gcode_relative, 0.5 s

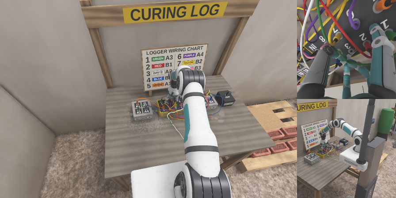R 724 -178 93, 1 -17 -99, 100 0 1, 8, tips 0 -12 133, 89 -29 145, 6 8 130, -8 12 133, -89 -29 145. Base. Camera 20 172 976, 63 -12 -76, -18 -98 0

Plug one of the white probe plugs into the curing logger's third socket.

G91 G1 X2.5 Y14.1 Z-2.1 A2.0 B0.3 C0.1 S0.0
M100 (thumb) 0.0 2.4 -1.5
M100 (middle) -1.2 -1.3 -0.7
M100 (ring) 1.2 -1.7 -1.2
